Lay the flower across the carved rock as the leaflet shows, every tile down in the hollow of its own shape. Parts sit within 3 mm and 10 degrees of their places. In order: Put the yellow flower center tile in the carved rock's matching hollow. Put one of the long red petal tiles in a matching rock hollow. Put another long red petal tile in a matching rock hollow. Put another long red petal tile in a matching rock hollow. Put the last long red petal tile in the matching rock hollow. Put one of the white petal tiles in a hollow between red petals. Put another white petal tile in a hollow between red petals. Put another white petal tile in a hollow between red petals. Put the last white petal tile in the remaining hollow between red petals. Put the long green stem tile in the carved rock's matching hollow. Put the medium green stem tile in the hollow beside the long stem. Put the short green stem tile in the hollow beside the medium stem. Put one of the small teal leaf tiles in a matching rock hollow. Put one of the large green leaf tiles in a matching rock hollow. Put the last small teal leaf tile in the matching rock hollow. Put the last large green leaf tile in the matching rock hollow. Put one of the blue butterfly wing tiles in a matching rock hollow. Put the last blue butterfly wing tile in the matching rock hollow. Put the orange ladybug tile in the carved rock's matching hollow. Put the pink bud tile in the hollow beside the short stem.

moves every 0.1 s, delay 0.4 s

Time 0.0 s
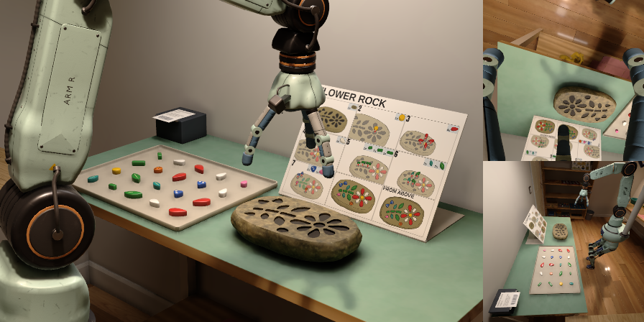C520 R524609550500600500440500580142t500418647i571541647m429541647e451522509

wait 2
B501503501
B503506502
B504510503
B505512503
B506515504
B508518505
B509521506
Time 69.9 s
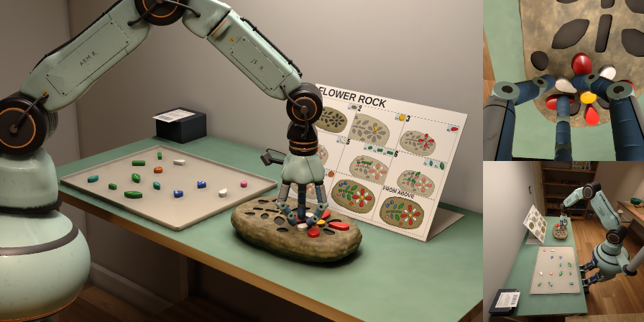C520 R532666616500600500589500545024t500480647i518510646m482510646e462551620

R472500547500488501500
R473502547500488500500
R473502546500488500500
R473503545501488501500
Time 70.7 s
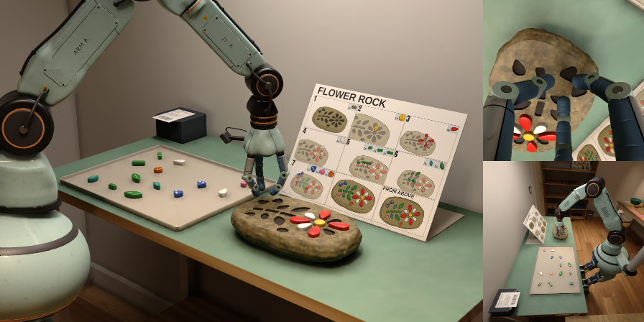C520 R512664650501600499572500570026t500479647i518510647m482511647e449543635

R475511544501488501500
R477514540501489500500
R481516533501490500500
R487516522500493500500
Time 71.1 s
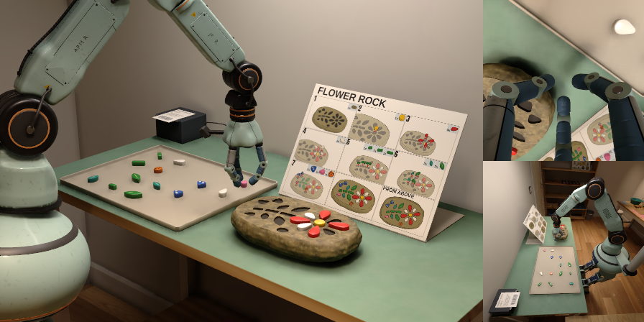C520 R499667673501600499556500583025t500479647i518510647m482511647e444543646

R493514512500495500500
R497508505
R499503501
hold
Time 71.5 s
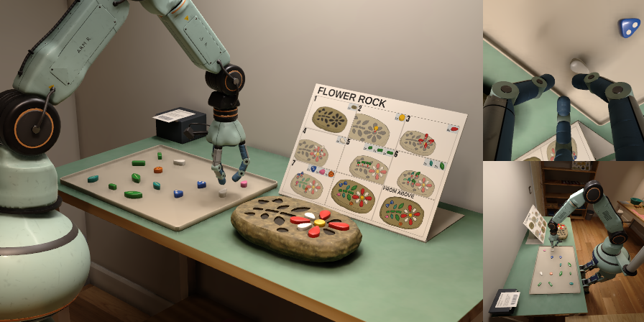C520 R489674689500600500542500591025t500479647i518510647m482511647e443547654

R500500500
Rt500498500i502501500m498501500
R500505500
R500510500
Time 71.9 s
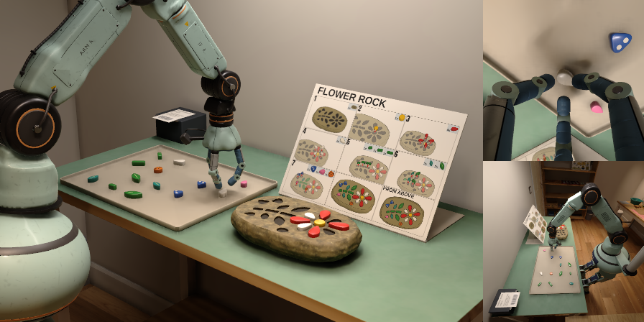C520 R488677691500600500539500592025t500479647i518510647m482511647e443548655

R500513501
R500512501
R500509500
R500506500
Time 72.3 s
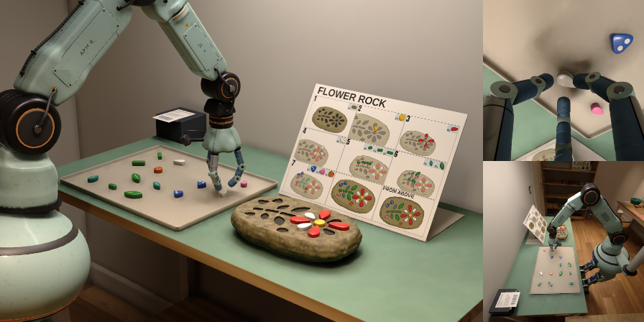C520 R488678691500600500540500592029t500477647i519511647m481512647e444549655

hold
hold
hold
Rt500505500i495497500m505497500
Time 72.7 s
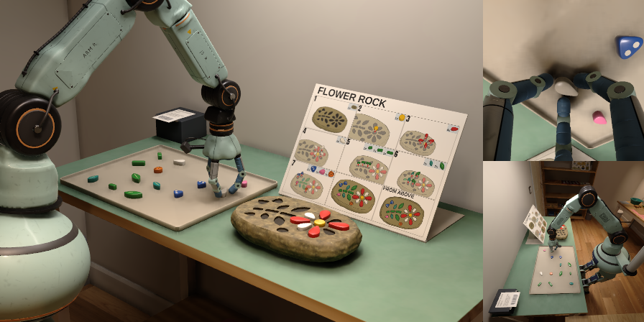C520 R488683691500600500540500592030t500477647i520511647m480512647e446552657

hold
Rt500505500i495497500m505497500
Rt500505500i495497500m505496500
Rt500501499i498499499m502498499
Rt500504498i495497497m506497497
R500497499
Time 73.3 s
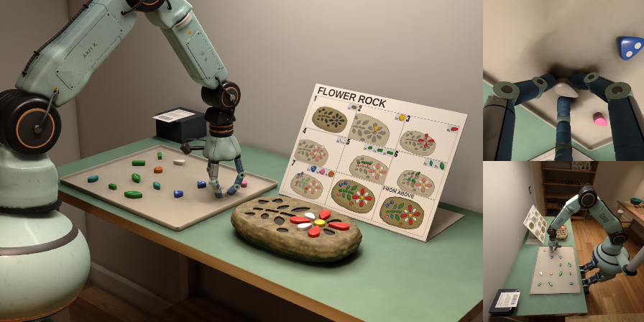C520 R488683691500600500540500592021t500481647i516509647m484510647e446552657

R501490499
R504482495500499500500m504498498
R510475487500496500500
R517473476500492501500
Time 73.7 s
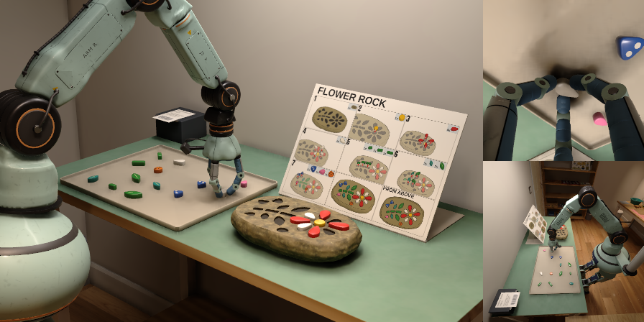C520 R488683691500600500540500592018t500482647i515508647m485509647e446552657

R524475467500489501500
R529480460500488500500
R531484458500487500500
R532488456500486500500
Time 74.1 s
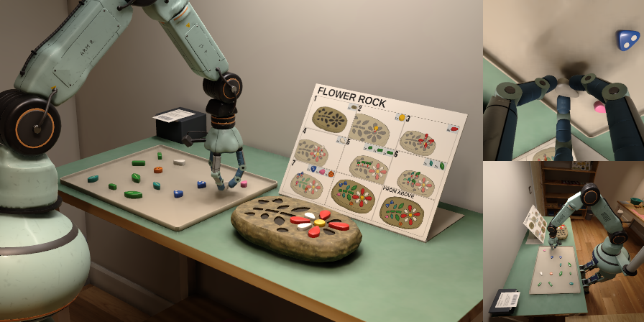C520 R491674687500600500536500593018t500483647i515508647m485509647e444546651

R532491456499487500500
R532494457499487500500
R532495456500487499500
R532498456500487499500
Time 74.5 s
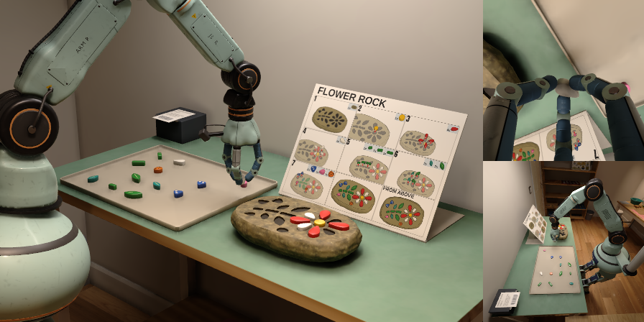C520 R502667672500600500520500598018t500483647i515508647m485509647e446544644

R532499456499487499500
R532500455499487500500
R533500455499487500500
R533500455500487499500
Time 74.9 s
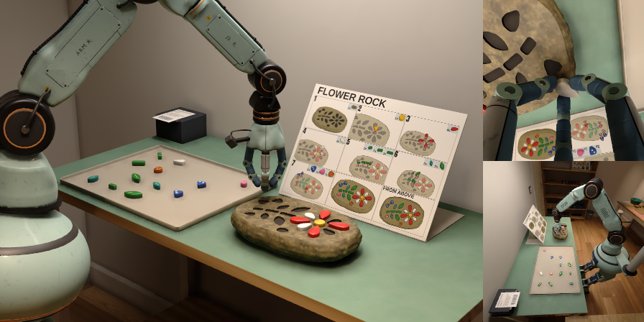C520 R518663650500600501498499600018t500483647i515508647m485509647e454546633

R532500456500487499500
R530501458499487500500
R528503462499488500500
R522505470500491499500
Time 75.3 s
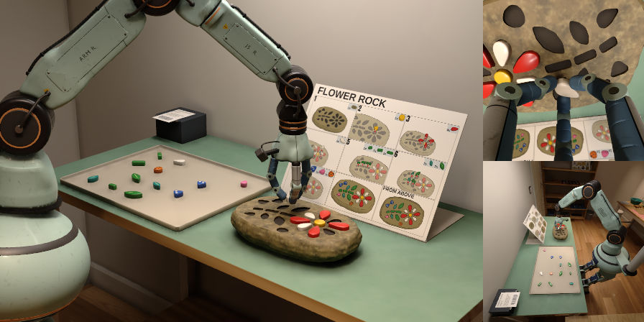C520 R532663631499600500478500597018t500483647i515508647m485509647e462552624

R515507479500494499500
R509506488500496499500
hold
hold
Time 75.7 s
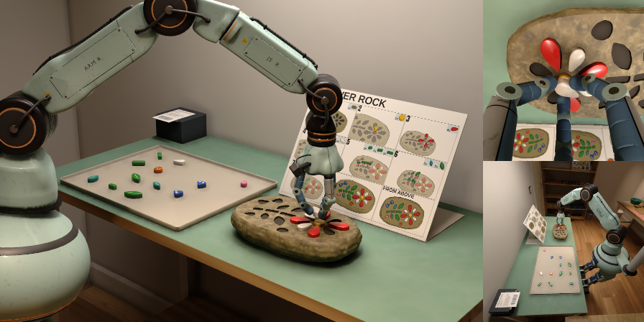C520 R545664614499600500460500592018t500483647i515508647m485509647e469561616

R500499500
R500500500
R500501500
R499503500
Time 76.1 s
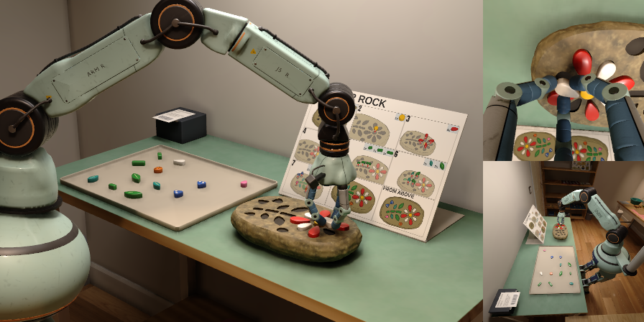C520 R548666609500600500456499590018t500483647i515508647m485509647e471563614

R499505500i496499498m505497497
R500507500
R500507500
R500505500
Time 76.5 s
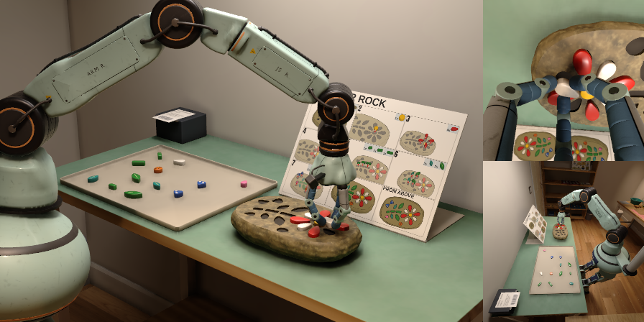C520 R548666609500600500456500590018t500483647i515508647m485509647e471563614

R500503500
hold
hold
hold
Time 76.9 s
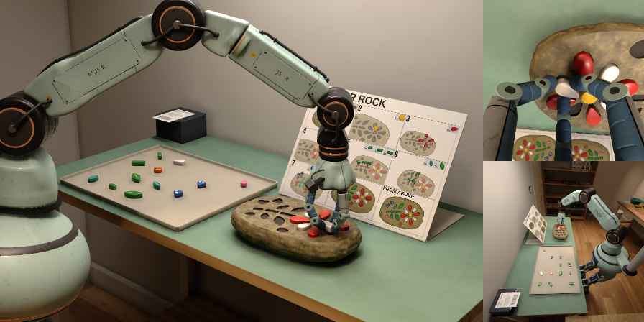C520 R548669609500600500456500590018t500483647i515509646m485509646e472564614

Rt500502499i498499499m502499499
Rt500499500i499500500m501500500
Rt500498500i502501500m498501500
Rt500497500i503502500m497502500
hold
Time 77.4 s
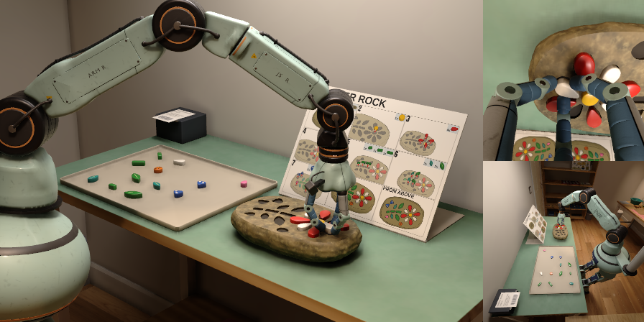C520 R548669609500600500456500590018t500483647i515509646m485509646e472564614

R500500501
R499497502
R498491503
R493487510500502500500
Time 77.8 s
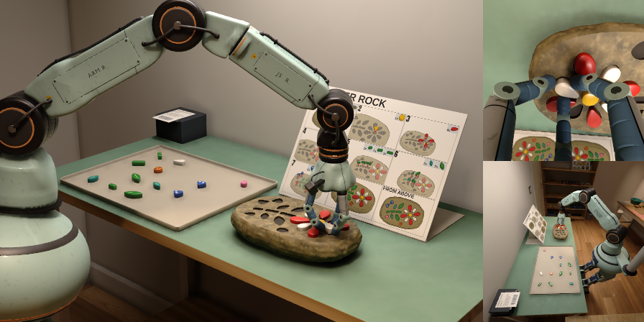C520 R548669609500600500456500590022t500480647i516509646m484509646e472564614

R486488521500504500500
R478492533500507500500
R473496542500509500500
R470498546500510501500
